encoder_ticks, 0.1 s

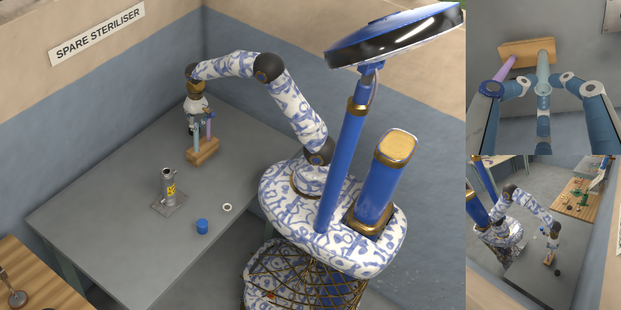R joints -17 32 -14 94 9 55 -51, 550 54 205, 1 0 -100, 63 78 1, 18, tips 0 -17 146, 14 8 146, -15 9 146. Torso joints 564. Base. Camera -307 1059 1462, 38 -56 -73, -80 -59 4
1857,2410,1887,3119,2151,2669,1463,18,0,-17,146,14,8,146,-15,9,146,564,0,0,2048

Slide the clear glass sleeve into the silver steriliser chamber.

1841,2401,1863,3109,2160,2693,1456,3,0,-4,140,-2,-2,137,1,-1,137,564,0,0,2048
